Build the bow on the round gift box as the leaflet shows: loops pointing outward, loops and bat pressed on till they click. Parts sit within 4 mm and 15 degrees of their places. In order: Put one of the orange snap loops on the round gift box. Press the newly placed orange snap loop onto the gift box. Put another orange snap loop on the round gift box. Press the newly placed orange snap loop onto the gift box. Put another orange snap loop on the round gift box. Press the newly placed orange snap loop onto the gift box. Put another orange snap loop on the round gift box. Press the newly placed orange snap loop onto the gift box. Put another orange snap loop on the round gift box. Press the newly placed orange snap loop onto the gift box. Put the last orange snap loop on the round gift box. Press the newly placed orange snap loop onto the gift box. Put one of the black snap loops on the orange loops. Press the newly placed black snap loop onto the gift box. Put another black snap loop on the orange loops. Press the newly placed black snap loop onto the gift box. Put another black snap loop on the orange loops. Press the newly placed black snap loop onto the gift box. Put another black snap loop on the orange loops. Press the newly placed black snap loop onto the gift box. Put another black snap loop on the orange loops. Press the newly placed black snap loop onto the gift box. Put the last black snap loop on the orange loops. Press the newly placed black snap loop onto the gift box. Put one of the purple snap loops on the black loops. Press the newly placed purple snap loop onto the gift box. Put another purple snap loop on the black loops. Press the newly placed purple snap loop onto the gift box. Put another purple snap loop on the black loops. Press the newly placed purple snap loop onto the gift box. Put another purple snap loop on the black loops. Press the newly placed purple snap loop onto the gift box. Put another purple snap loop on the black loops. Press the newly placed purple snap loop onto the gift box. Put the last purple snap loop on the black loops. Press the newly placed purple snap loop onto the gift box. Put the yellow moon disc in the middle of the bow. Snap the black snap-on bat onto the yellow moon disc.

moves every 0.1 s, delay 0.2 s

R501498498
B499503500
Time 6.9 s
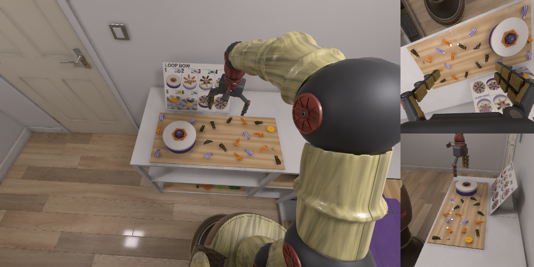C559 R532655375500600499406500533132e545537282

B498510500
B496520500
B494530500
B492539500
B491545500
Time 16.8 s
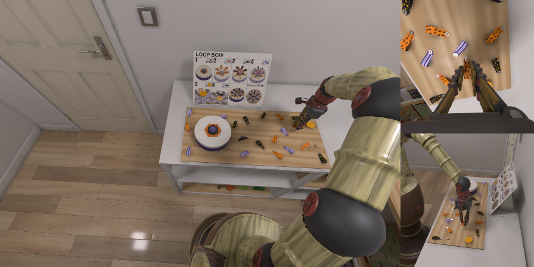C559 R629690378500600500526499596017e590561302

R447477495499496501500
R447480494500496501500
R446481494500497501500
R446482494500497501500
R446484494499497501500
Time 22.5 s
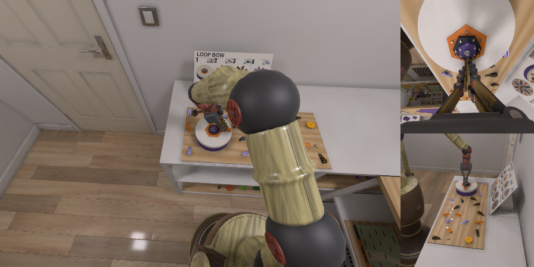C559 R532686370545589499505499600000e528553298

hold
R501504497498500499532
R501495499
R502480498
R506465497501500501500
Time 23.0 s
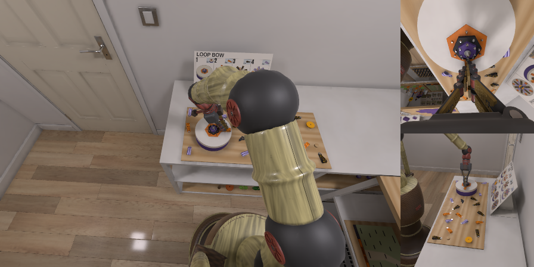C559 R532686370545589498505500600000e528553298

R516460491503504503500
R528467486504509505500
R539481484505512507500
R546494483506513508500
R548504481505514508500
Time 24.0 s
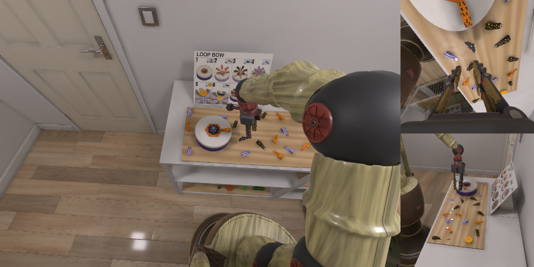C559 R564676358526597499538491592032e549539280

R545519481503514508500
R545520481503514507500
R544521482502514507500
R543521483502514507500
R538521484501512507500
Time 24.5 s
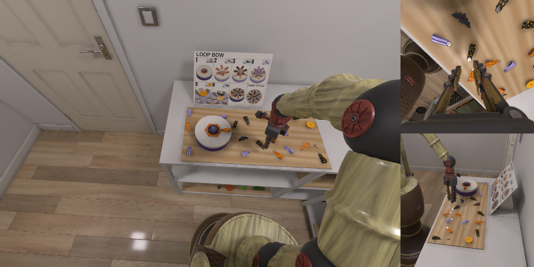C559 R586686349511599499561493579032e561540279

R532518486501510506500
R522514490501508504500
R513511494501506502500
R505505497
hold
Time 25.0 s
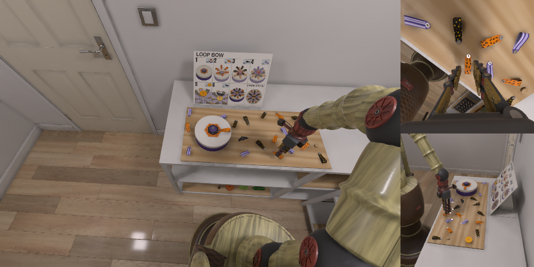C559 R602697342500600500576500565032e575545282

Re502500508
hold
hold
R499506501500503500500
R498512501500506500500
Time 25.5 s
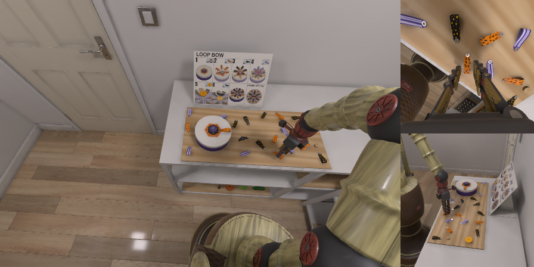C559 R603697342500600500576500565032e576545283

R498514501500505500500
R500509500
R500504499
hold
hold
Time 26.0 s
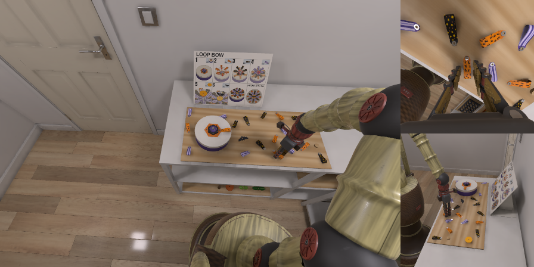C559 R602703343500600500580500560032e577548287

R500498499500500500481
hold
hold
hold
hold
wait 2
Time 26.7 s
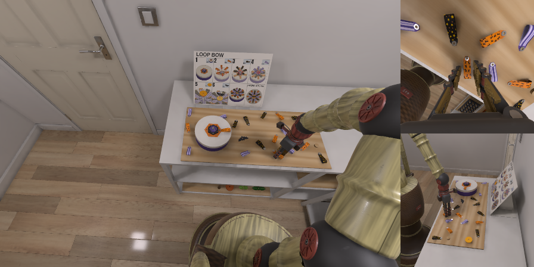C559 R602703343500600500580500560030e577548287

hold
hold
R501499499500500500492
hold
hold
hold
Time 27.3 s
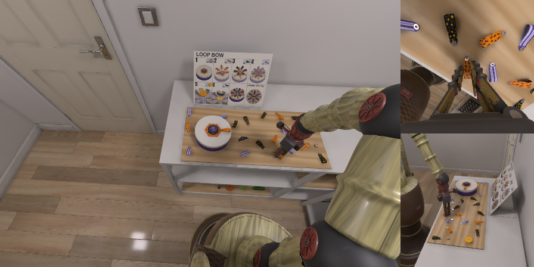C559 R602703343500600500580500560018e577548287

hold
hold
hold
R499488499
R496476499501501500504
R486464501501502500500
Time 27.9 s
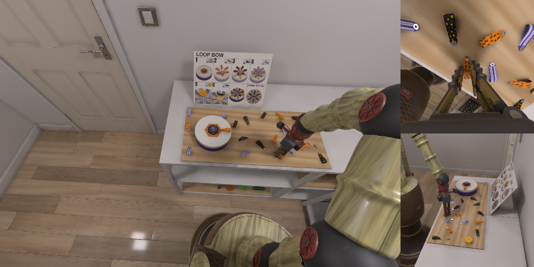C559 R602703343500600500580500560017e576548286

R475462503500502500500
R465463506499502500500
R458467508499503501500
R453471509500503501500
R451475509500503501500
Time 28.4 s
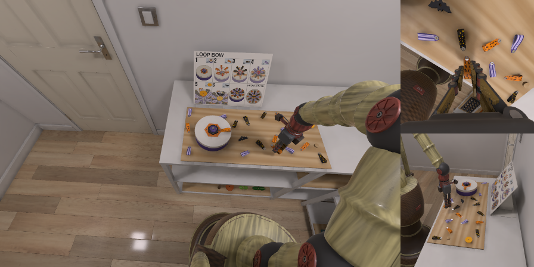C559 R593687344501600501582499558017e568540278

R449478508500503501500
R448480509500503502500
R448483509500503502500
R447485509500503501500
R446489509500503501500
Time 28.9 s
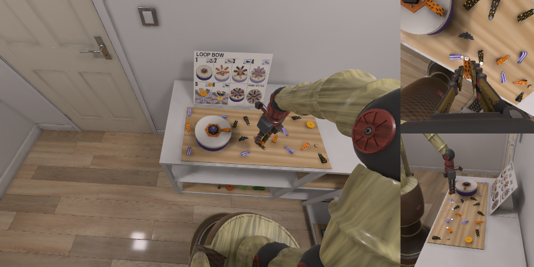C559 R568675349501600500585499553017e557535272

R446492509500503501500
R446498510500503502500
R448505510500503501500
R456517508500503501500
R466527505
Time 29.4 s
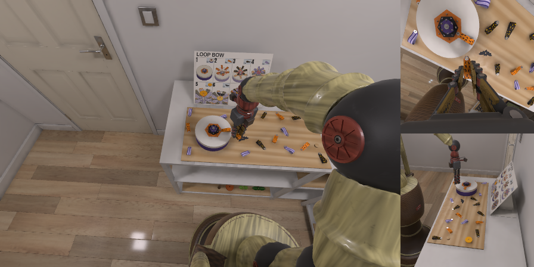C559 R541670355501600500587499549017e548535273

R481528502
R493523500501501501500
R500514499
R501507498
hold
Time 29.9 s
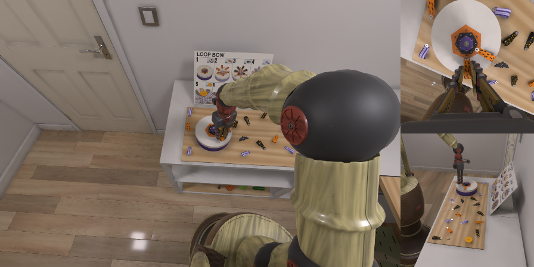C559 R527682357501600500589500546017e542540282

hold
hold
hold
R501502499
R501505499
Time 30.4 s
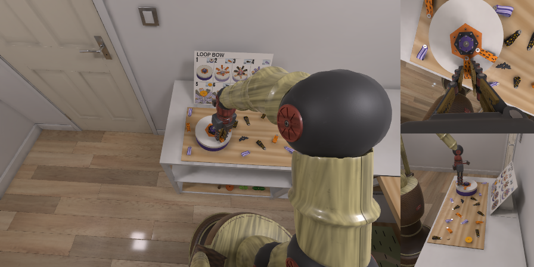C559 R527684357500600500589500545017e542541283

R501508499
R500507500500500500510
R500504499500500500508
hold
hold
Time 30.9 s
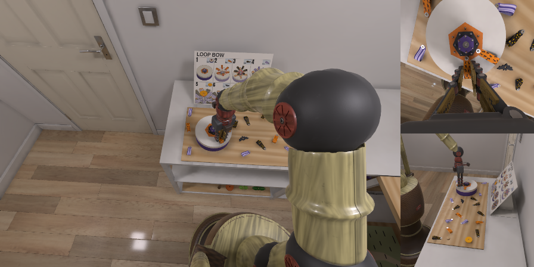C559 R527687357500600500589500545017e541542285

hold
hold
R500496499499499500500
R499488500495497497500
R498479503489494494475
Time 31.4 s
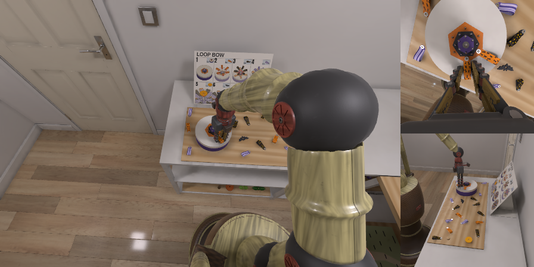C559 R527688357500600499589500546025e541543285

R498479504485492491500
R499487504484491490500
R499496503483490489500
R499501502484490489500
R499505501487492490500
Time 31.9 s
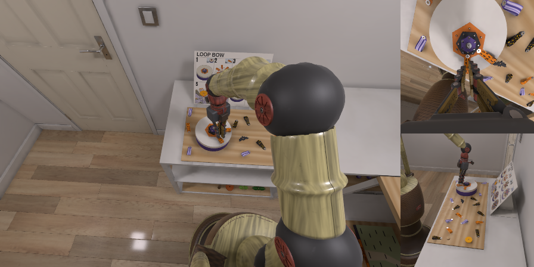C559 R526681359516596477582500557000e536548296

R500506501491494492500
R500503500495497496500
hold
hold
hold
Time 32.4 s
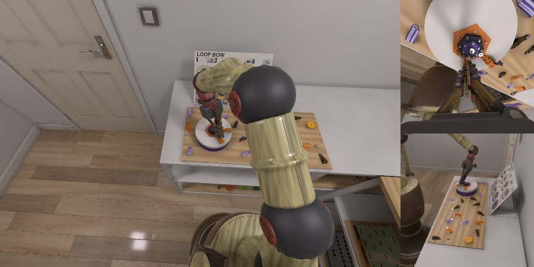C559 R525683360529589465576500564000e530556304

R501503498
R501506499
R501506499
R501504499
R501507497
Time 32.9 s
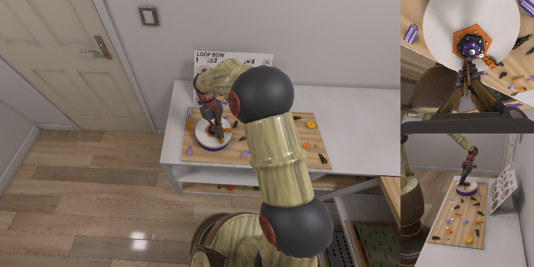C559 R526685360529589465577500564000e530557305

R501511496
hold
R501510497
hold
hold
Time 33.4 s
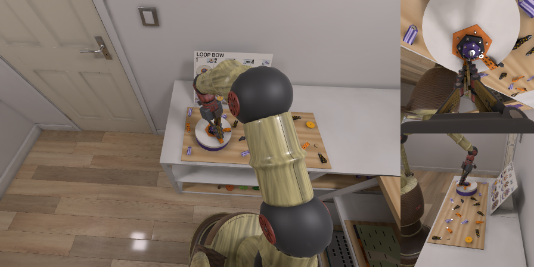C559 R525686361529590466576500564000e529558306

R501503498499500500532
R501495499
R503480500
R507465501501500500500
R517460505503501501500
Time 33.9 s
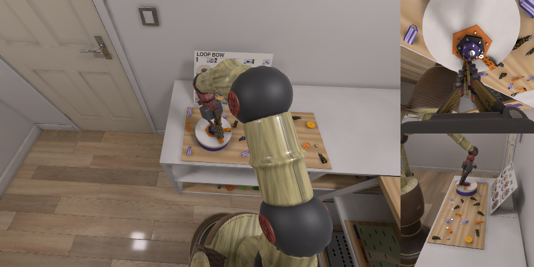C559 R526684360529589465576500564000e530556304

R529467509504503502500
R540479517505504503500
R547490521506504503500
R549499522506504502500
R549502521506504502500
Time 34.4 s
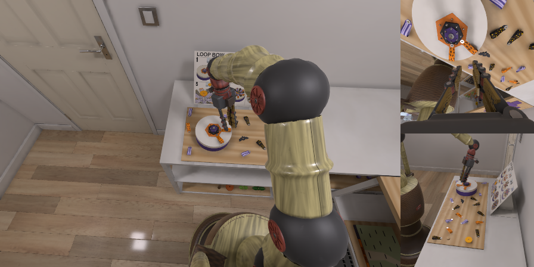C559 R541670367524593471580499561032e540549300

R548505521507504502500
R549507521507503503500
R549509521506503503500
R549511521506504503500
R547512521507504503500
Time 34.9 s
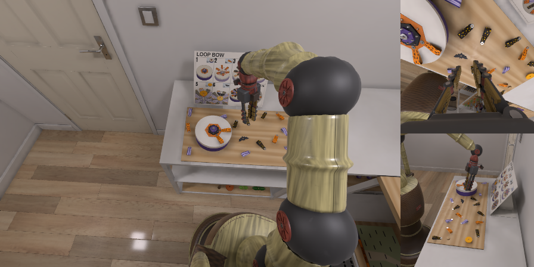C559 R563673378517596478583497555032e550551302

R547513520507504503500
R547513520506504503500
R547515521506504503500
R547516521506504503500
R546517520506504503500
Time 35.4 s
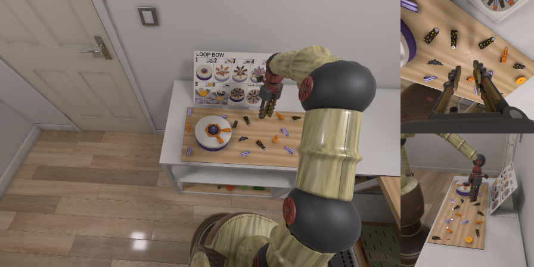C559 R587680389510599487588498548032e564557308

R546518520506504503500
R544519519507504503500
R539519517506504503500
R531517513505503503500
R521515509504502502500
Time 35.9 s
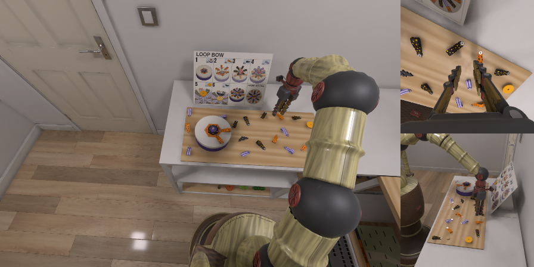C560 R610691399503600496591499542032e578568314

R511512504503502501500
R504506501
hold
hold
hold
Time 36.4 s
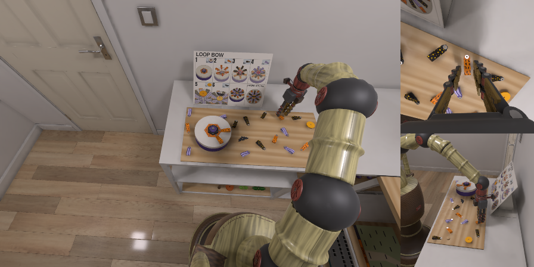C560 R618697403500600500592500538032e585575317

hold
hold
R500506498
R501512497
R501514497
R501509499
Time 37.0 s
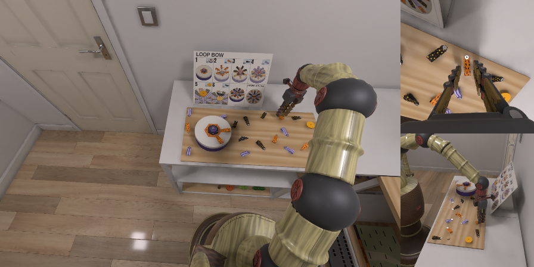C559 R618700403500600500592500538032e585576318

R500504499
hold
hold
R500498498500500500481
hold
hold
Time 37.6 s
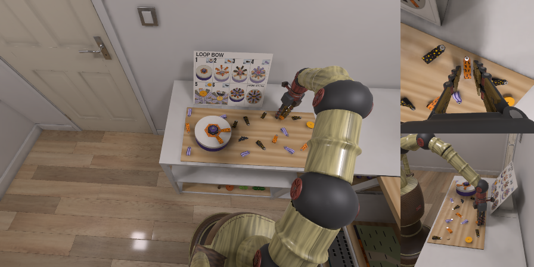C559 R618703403500600500592500538032e585578318

hold
hold
hold
hold
hold
hold
